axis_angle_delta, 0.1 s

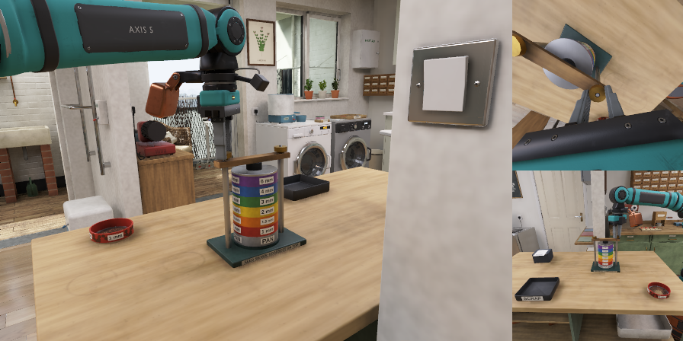R 818 10 223, 0 0 -100, -91 -41 0, 27. Base. Camera 324 -435 342, 78 58 -23, 59 -81 -2

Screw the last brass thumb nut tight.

position: 0.0 0.0 0.0; rotation: 0.00 0.00 -1.00 34.9; gripper: 1.6
